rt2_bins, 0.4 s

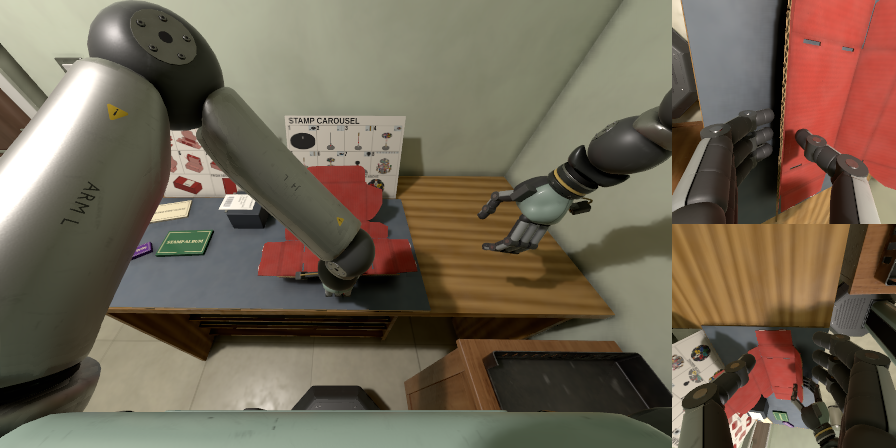R 458 -350 229, 16 25 -95, -99 1 -17, 66, tips 0 -43 145, 23 41 147, 0 41 147, -23 41 147. L 441 -7 55, 44 1 -90, 90 1 44, 25, tips 0 22 145, 23 -20 146, 0 -20 146, -23 -20 146. Base. Head 0 48. Camera 133 -3 611, 67 0 -74, 0 -100 0

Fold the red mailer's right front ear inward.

0 128 128 128 128 128 128 121 128 128 128 128 128 128 128 128 128 128 128 128 121 128 143 128 128 128 184 128 133 128 128 122 128 128 123 128 128 123 128 128 128 128 128 128
